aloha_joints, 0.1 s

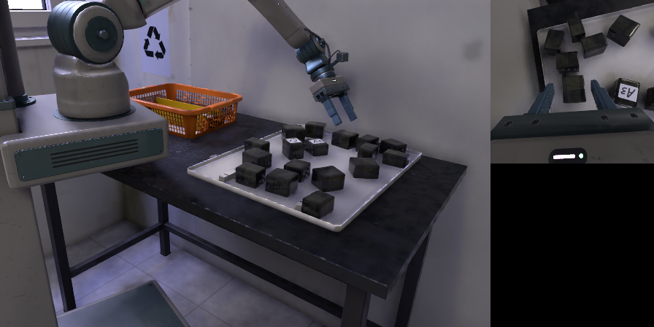R joints -13 61 -23 77 -29 44 -74, 692 -147 83, 8 -64 -77, -99 -12 0, 63. Torso joints 522. Base. Camera -158 -853 379, 54 75 -38, 82 -58 3
[-0.234, 1.065, -0.410, 1.350, -0.500, 0.763, -1.292, 0.57, 0.522, 0.000, 0.000, 0.000]

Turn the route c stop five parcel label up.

[-0.233, 1.094, -0.410, 1.346, -0.501, 0.744, -1.276, 0.57, 0.522, 0.000, 0.000, 0.000]
